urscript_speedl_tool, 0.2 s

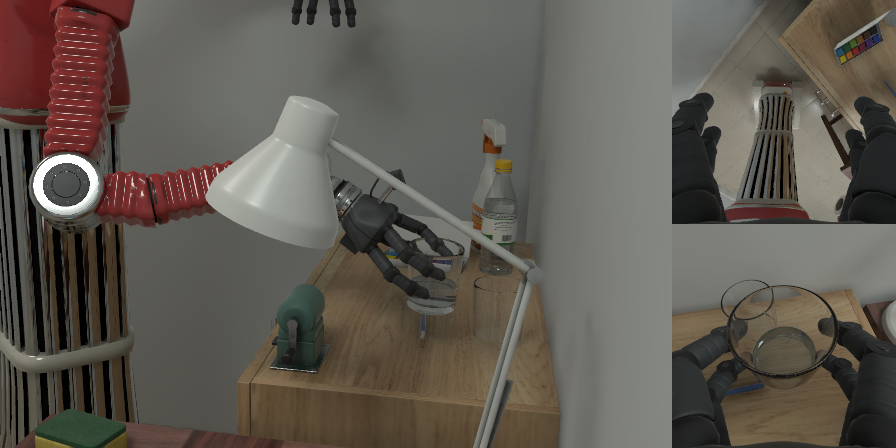R 149 368 1145, 80 56 -20, -28 6 -96, 66, tips 18 -42 146, 18 40 147, -18 40 146, -18 -41 146. L -26 28 1741, 0 100 0, 57 0 -82, 126, tips 18 74 147, 18 -74 147, -18 -74 147, -18 74 147. Camera 487, 1 25 97, 100 -2 0

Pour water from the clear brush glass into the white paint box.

speedl(in_tool([-0.039, -0.150, -0.061, 0.51, -0.21, -0.20]), a=5) # right
rq_move(151) # right
set_thumb([0.000, 0.000, 0.000]) # right
set_index([0.000, 0.000, 0.000]) # right
set_middle([0.000, 0.000, 0.000]) # right
set_ring([0.000, 0.000, 0.000]) # right
speedl(in_tool([0.000, 0.000, 0.000, 0.00, 0.00, 0.00]), a=5) # left
rq_move(0) # left
set_thumb([0.000, 0.000, 0.000]) # left
set_index([0.000, 0.000, 0.000]) # left
set_middle([0.000, 0.000, 0.000]) # left
set_ring([0.000, 0.000, 0.000]) # left
